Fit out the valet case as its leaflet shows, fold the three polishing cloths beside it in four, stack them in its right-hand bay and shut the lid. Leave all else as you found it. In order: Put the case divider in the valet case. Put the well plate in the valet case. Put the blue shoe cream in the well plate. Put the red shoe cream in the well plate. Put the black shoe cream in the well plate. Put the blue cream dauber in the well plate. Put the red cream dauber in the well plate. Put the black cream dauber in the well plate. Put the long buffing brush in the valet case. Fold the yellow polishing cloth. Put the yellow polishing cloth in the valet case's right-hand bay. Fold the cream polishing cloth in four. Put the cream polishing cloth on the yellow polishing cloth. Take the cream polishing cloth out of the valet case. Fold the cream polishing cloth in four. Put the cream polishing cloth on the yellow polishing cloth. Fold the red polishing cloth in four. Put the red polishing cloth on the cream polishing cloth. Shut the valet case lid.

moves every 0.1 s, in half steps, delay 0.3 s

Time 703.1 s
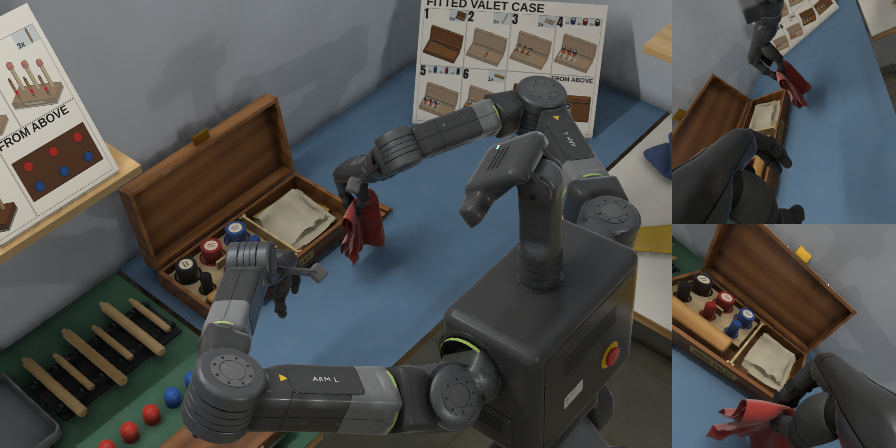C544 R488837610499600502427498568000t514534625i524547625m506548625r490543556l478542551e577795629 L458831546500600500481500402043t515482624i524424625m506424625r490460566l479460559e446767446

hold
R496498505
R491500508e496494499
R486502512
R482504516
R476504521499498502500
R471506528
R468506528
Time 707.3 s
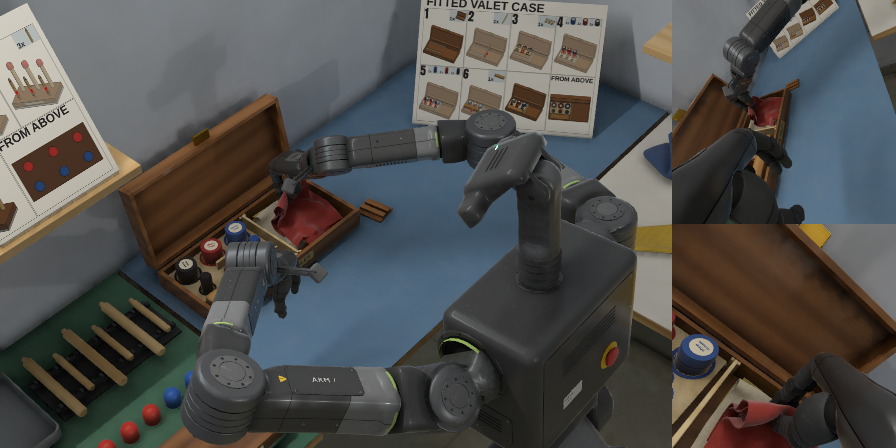C544 R452856642488598512428483567000t514534625i524547625m506548625r490543556l478542551e555807621 L458831546500600500481500402043t515482624i524424625m506424625r490460566l479460559e446768446

R533450470493500492500
R535452469495500493500
R538456468497500495500
R539458467495500496500
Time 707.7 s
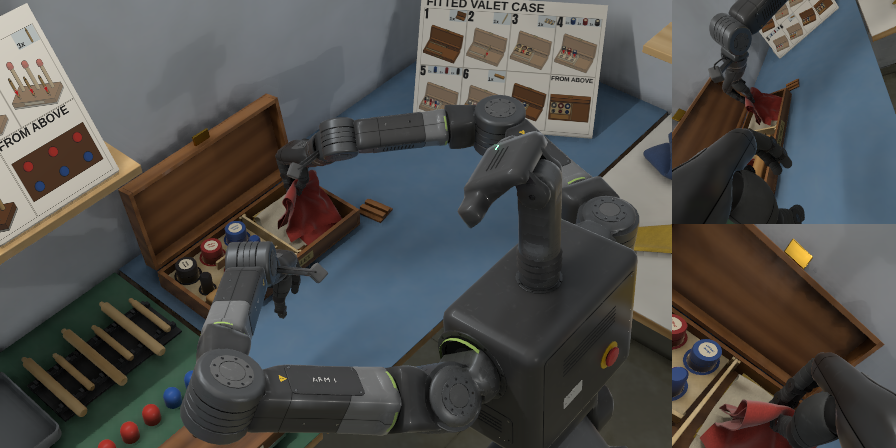C544 R458846637492599507427489567000t514534625i524547625m506548625r490543556l478542551e559801623 L458831546500600500481500402043t515482624i524424625m506424625r490460566l479460559e446768446

R538462464495500496500
R541470461497500495500
R543480458497500495500e521484506
R546486455e525484507
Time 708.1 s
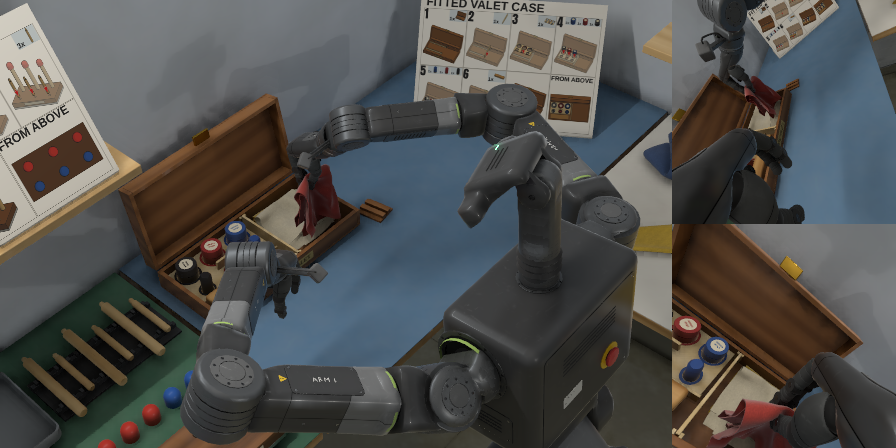C544 R465836630496600505427494568000t514534625i524547625m506548625r490543556l478542551e564796625 L458831546500600500481500402043t515482624i524424625m506424625r490460566l479460559e446768446

R546492455497500498500e525490507
R547494453497500498500e525494507
R547496453497500498500
R547500453
